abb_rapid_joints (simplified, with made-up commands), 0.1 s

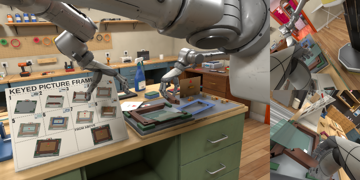R joints 58 46 -68 117 64 -53 9, 565 -22 964, 0 0 -100, 30 95 0, 24, tips 15 30 134, 26 70 135, 6 70 135, -11 46 60. L joints 72 100 -79 124 133 -57 -69, 447 365 1068, 0 0 -100, 5 100 0, 104, tips 7 24 126, 25 -126 126, 7 -127 126, -12 -127 123. Torso joints 796. Base. Camera -189 577 1266, 86 -44 -26, -47 -88 -7
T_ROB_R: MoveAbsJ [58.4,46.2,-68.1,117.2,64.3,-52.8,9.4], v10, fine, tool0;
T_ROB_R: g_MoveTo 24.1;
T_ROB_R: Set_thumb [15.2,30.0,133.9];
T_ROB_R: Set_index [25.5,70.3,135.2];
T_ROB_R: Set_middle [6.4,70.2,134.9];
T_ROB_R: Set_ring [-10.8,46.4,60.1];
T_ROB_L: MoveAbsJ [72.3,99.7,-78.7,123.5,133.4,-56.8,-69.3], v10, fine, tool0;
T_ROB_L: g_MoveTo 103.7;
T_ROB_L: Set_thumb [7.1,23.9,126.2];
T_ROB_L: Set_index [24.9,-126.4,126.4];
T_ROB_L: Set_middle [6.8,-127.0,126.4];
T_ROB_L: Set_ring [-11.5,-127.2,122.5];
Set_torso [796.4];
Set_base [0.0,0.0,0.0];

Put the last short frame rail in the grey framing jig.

T_ROB_R: MoveAbsJ [59.8,46.9,-69.0,118.8,71.0,-52.1,0.1], v150, fine, tool0;
T_ROB_R: g_MoveTo 9.1;
T_ROB_R: Set_thumb [16.2,60.0,122.9];
T_ROB_R: Set_index [23.3,54.3,130.1];
T_ROB_R: Set_middle [5.8,55.6,129.0];
T_ROB_R: Set_ring [-10.8,46.1,59.9];
T_ROB_L: g_MoveTo 103.3;
T_ROB_L: Set_thumb [7.1,24.8,126.2];
T_ROB_L: Set_index [25.4,-126.5,125.6];
T_ROB_L: Set_middle [6.8,-126.9,126.4];
T_ROB_L: Set_ring [-11.4,-128.0,122.3];
Set_base [0.0,-0.1,0.0];
